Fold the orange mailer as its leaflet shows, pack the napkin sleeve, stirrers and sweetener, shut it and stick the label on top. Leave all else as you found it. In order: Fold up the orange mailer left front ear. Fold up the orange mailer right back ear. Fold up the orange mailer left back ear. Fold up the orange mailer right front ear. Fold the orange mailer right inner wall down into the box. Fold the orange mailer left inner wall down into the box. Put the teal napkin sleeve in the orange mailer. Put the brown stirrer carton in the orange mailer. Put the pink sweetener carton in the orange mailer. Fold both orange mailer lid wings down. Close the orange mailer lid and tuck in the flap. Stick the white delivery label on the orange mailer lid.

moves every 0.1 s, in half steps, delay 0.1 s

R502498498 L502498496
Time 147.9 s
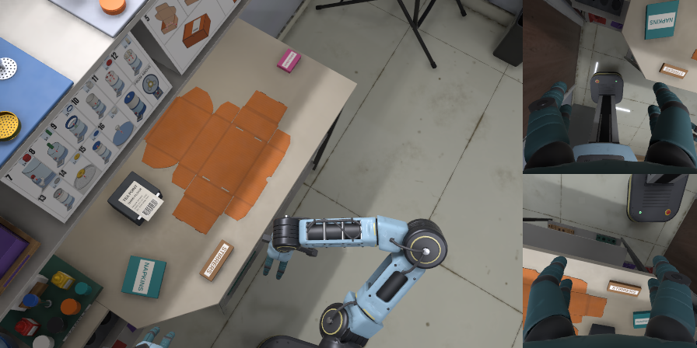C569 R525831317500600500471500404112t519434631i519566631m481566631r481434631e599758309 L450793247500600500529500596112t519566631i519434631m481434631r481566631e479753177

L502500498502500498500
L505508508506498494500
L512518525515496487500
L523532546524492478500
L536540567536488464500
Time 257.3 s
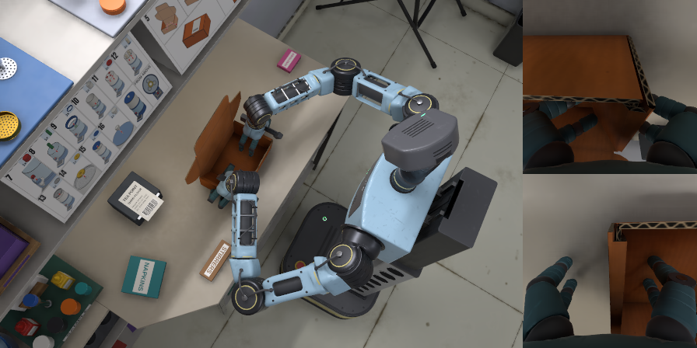C569 R508867420499600505453504412101t518442631i519558631m481558631r481442631e577821451 L482865374468592523451505413044t519530614i519469614m481477610r481529613e507827287

L498508494502500502500i500499500
L498508494500500504500i500499500m500505500
L498508494i500501500m500501500r500499500
L496508494500500504500t500494498i500510497m500507496r500490497
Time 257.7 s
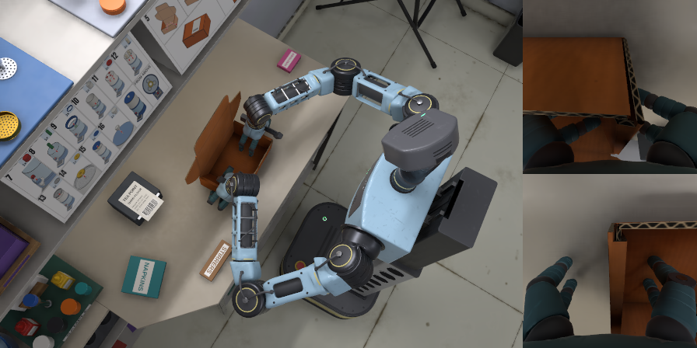C569 R508867420499600505453504412101t518442631i519558631m481558631r481442631e577821451 L482866373466591524451505413044t519530614i519469614m481482609r481529613e507827285

Ri500483504 L496508494502500502500t500488494i500519491m500513490r500482491
L498508494502500502500t500485492i500523487m500517487r500479487
Lt500490495i500516491m500513490r500486492
Lt500490492i500517485m500521489r500484487
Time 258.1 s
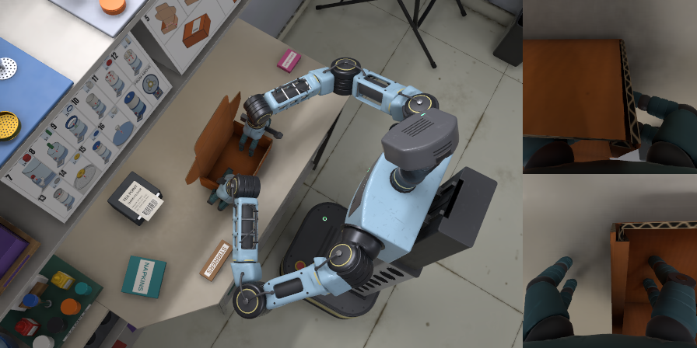C569 R508867420499600505453504412102t518442631i519560631m481558631r481442631e577821452 L482868373465590524451505413020t519518608i519482610m481488605r481518608e508828284

Ri500481504 L498500496i500514487m500520490
Lt500493494i500510491m500517492
Ri500481503 Li500500501m500512493r500488490
Li500498503m500512492
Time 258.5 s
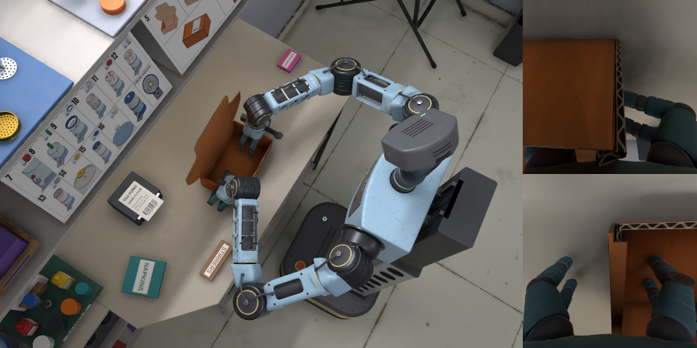C569 R508867420499600505453504412101t518442631i519559631m481558631r481442631e577821452 L481868372465590524451504413005t519514606i519493601m481495604r481514607e508828284

Li500499503
Lm500513491
Lt500496496i500498502m500511492r500490492
L500504500t500499498i500500498m500509495r500493494
L500510500t500500499i500498499m500507497r500495496
L498516498498496502500t500501500i500497500m500505498r500497497
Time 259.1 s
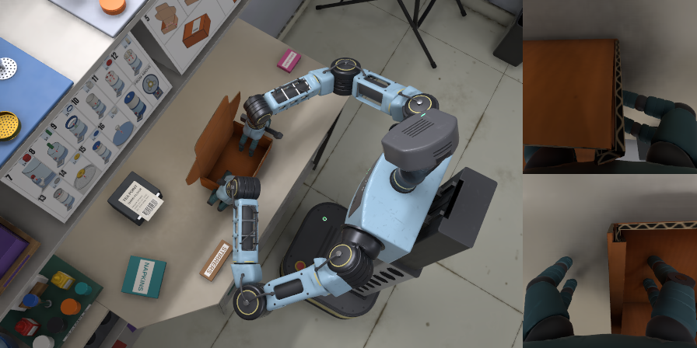C569 R508867419499600505453504412100t518442631i519558631m481558631r481442631e577821451 L481868372465590525451504413008t519514606i519491605m481495605r481515607e508828284

L496520496494494504500t500501500i500495502m500504499r500498498
L496524494490494505500r500498499
Ri500481503 L496524494488492505500t500501501i500496502m500503500r500499500
L495526492486492505500m500502502
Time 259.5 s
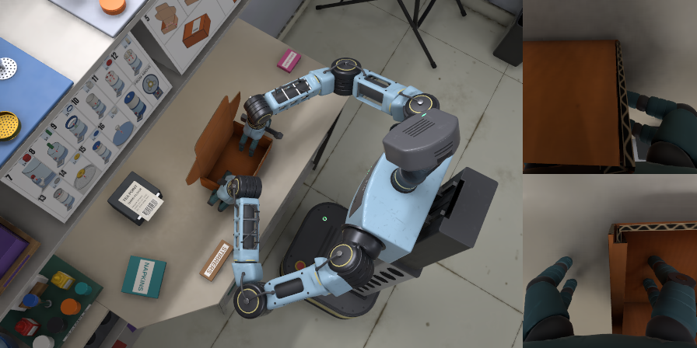C569 R509867420499600505453504412101t518442631i519559631m481558631r481442631e577821451 L481869372463590522452501412013t519516607i519487605m481495604r481516606e508828285

Ri500480503 L495524492485490507500t500501500i500498501r500500501
L493524491487490509500t500501500
R498502500500500500500i500479503 L498502500500500500500t500501500i500499501m500503501
hold
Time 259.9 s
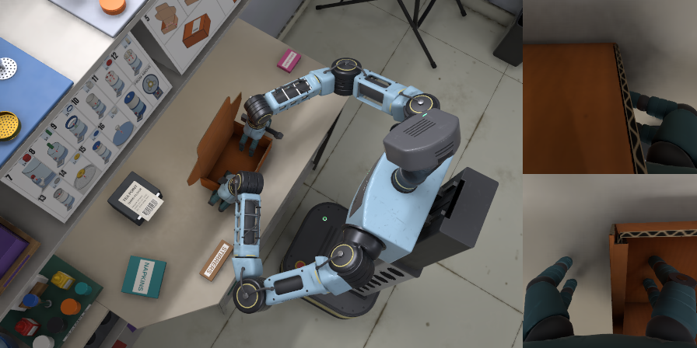C569 R509867420499600505452504412101t518442631i519559631m481558631r481442631e576821451 L481869371460591514454494411016t519517607i519484606m481493605r481516607e507828288

hold
hold
Ri500488502
Ri500491501
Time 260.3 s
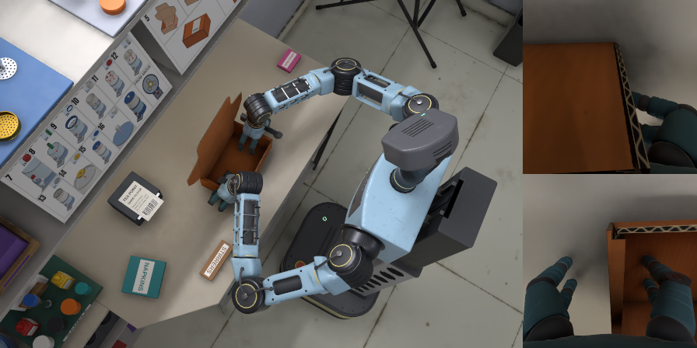C569 R508867419498600503452502412092t518442631i519550633m481558631r481442631e577822452 L481869372461591516453496412017t519518607i519484607m481494606r481516607e507828287

R502504502i500493501
Ri500495501 Lr500500499
Ri500497501 Li500499500
Ri500498501
Ri500500501
Ri500501500
Ri500502500
Ri500503499 Lm500502500
Ri500504499
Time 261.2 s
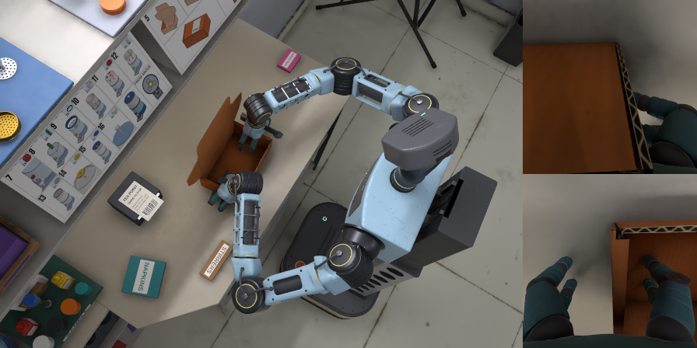C569 R508867420499600504453503412094t518442631i519552633m481558631r481442631e577821452 L481869372461591516453496412018t519518607i519483607m481494607r481517607e507828287

Ri500505499
Ri500506499 Lr500499500
Ri500506499
Ri500505499
Ri500505499
hold
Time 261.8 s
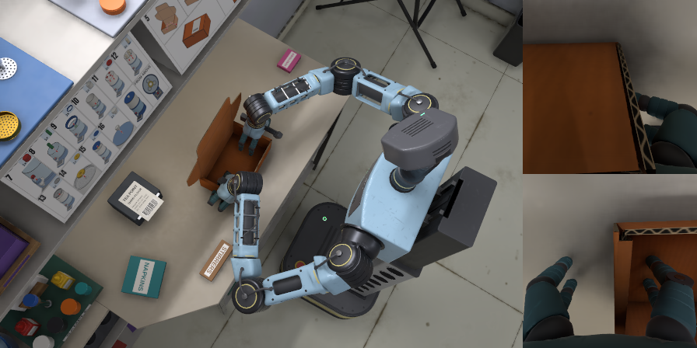C569 R508867420499600504453503412100t518442631i519557631m481558631r481442631e577821452 L481869372461591516453496412018t519518607i519483607m481495606r481517607e507828287

Ri500504499
hold
Ri500503499
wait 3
Ri500501499
Ri500501500
hold
Ri500500501
hold
Ri500499500
hold
hold
Ri500499500
hold
Ri500498500
hold
hold
Ri500498501
hold
hold
Ri500497501
hold
Ri500497501
hold
R502480500 L500498500t500502501i500499501m500499501r500501500
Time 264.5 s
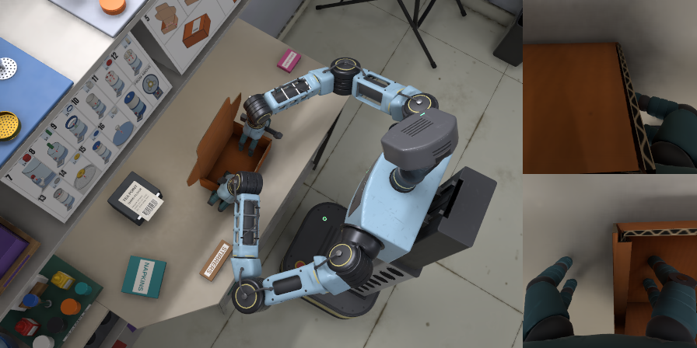C569 R508867420499600505452503412101t518442631i519559631m481558631r481442631e577821452 L481869372461591516453496412018t519518607i519483607m481495606r481517607e507828287

R500442498 L500490500t500506504i500494504m500490505r500505503
R500406498e485452509 L500482500t500510506i500489506m500479507r500511506
R502384498i500501500e483422517 L502474498t500510505i500488506m500477506r500512506
R511386517e496406530 L502452498t500507503
